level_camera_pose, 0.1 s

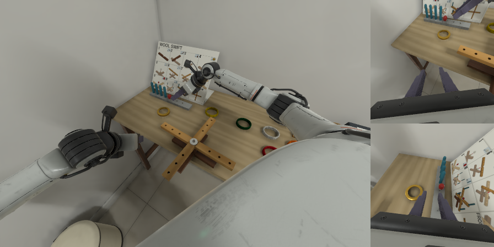R -54 407 597, -62 71 34, 49 1 87, 38. L -210 414 301, -2 77 64, 100 0 3, 46. Base. Head -32 47. Camera 488, 0 73 68, 100 0 0
R486602399438571534549501587038 L448604325498577564600500503046 B500500500 E500500

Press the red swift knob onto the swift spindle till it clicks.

R483604408441570541557500582038 L448603325498577564600500503046 E501500
